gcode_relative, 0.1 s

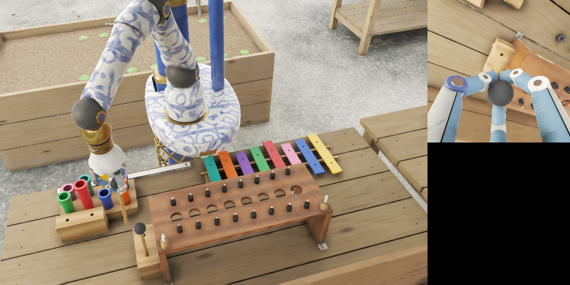R 437 -258 271, 0 6 -100, 6 100 6, 5, tips 0 -10 145, 9 5 146, -10 5 145. Base. Camera 1166 -155 1040, -72 17 -67, 25 97 -3

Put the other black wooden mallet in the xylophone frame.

G91 G1 X7.2 Y8.7 Z-7.7 A0.3 B0.0 C1.1 S0.0
